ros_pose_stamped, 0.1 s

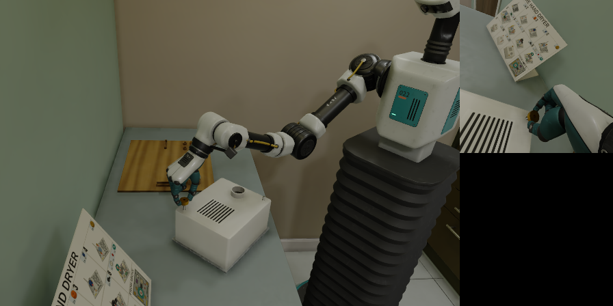R 663 -299 154, -1 -1 -100, 100 -3 -1, 11, tips 15 28 124, 15 63 125, 6 45 62, -10 43 55, -22 42 50. Base. Camera 1142 363 761, -61 -63 -48, -74 66 8
pose: {position: {x: 0.6632, y: -0.2991, z: 0.1544}, orientation: {x: -0.716, y: -0.698, z: 0.009, w: 0.000}}
gripper: {position: 0.0109}
thumb: {thumb_x: 0.0151, thumb_y: 0.0283, thumb_z: 0.1239}
index: {index_x: 0.0152, index_y: 0.0629, index_z: 0.1253}
middle: {middle_x: 0.0065, middle_y: 0.0455, middle_z: 0.0623}
ring: {ring_x: -0.0104, ring_y: 0.0434, ring_z: 0.0554}
little: {little_x: -0.0221, little_y: 0.0421, little_z: 0.0504}
base: {forward: 0.0000, left: 0.0000, turn_left: 0.000}

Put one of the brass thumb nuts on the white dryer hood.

pose: {position: {x: 0.6626, y: -0.2990, z: 0.1494}, orientation: {x: -0.716, y: -0.698, z: 0.009, w: 0.000}}
gripper: {position: 0.0000}
thumb: {thumb_x: 0.0175, thumb_y: 0.0454, thumb_z: 0.1188}
index: {index_x: 0.0183, index_y: 0.0465, index_z: 0.1196}
middle: {middle_x: 0.0065, middle_y: 0.0456, middle_z: 0.0624}
ring: {ring_x: -0.0102, ring_y: 0.0428, ring_z: 0.0555}
little: {little_x: -0.0217, little_y: 0.0421, little_z: 0.0503}
base: {forward: -0.0001, left: 0.0000, turn_left: 0.000}
